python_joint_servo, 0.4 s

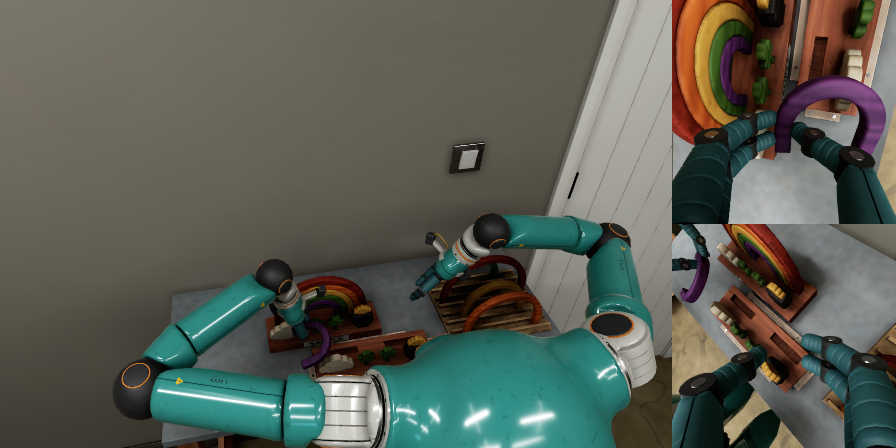R joints 80 55 -48 133 -99 77 -38, 364 -17 181, 22 48 -85, 70 -68 -21, 33, tips 0 -25 146, 12 25 147, -12 25 147. L joints 43 87 -25 133 -91 76 -119, 373 260 115, 23 -23 -95, -97 -8 -22, 12, tips 0 14 145, 12 -14 146, -12 -15 146. Torso joints 473. Base. Camera -372 332 1016, 76 -16 -63, -21 -98 -1
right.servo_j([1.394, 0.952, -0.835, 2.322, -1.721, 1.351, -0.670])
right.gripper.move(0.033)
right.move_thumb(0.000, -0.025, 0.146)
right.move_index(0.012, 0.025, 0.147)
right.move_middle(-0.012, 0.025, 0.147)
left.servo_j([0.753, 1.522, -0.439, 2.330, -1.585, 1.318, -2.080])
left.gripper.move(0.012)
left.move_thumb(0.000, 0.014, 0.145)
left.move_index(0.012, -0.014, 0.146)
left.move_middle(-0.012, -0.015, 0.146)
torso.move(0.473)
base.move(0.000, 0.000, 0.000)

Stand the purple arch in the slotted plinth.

right.servo_j([1.210, 1.040, -0.683, 2.332, -1.767, 1.150, -0.425])
right.move_thumb(0.000, -0.026, 0.146)
left.servo_j([0.872, 1.281, -0.471, 2.327, -1.687, 1.251, -1.695])
left.gripper.move(0.000)
left.move_thumb(0.000, 0.004, 0.141)
left.move_index(0.012, -0.007, 0.143)
left.move_middle(-0.012, -0.006, 0.143)
